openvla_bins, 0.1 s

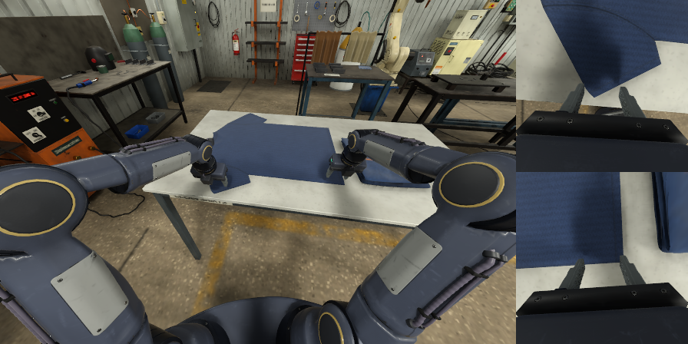R 324 13 702, 5 46 89, 99 10 -10, 60. L -161 40 672, 5 47 88, 99 10 -11, 60. Base. Camera 1339, 0 -73 -68

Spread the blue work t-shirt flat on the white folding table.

128 128 128 128 130 128 139 128 128 129 129 130 128 138 128 128 128
